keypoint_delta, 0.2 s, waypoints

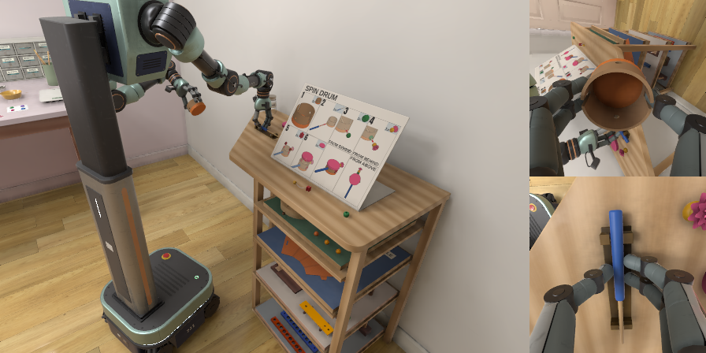R 6 611 1499, 0 100 0, 81 0 58, 11, tips 0 -13 146, 12 15 147, -12 15 147. L -304 491 1427, 61 53 -59, -38 85 37, 63, tips 0 41 145, 12 -40 147, -12 -40 147. Base. Camera 1544, 2 52 86, 100 -3 0

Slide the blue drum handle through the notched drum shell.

R500500500509500506491500494t500506499i500495499m500495499 L500499500503490496493514506t500479496i500516498m500516498 B500500500
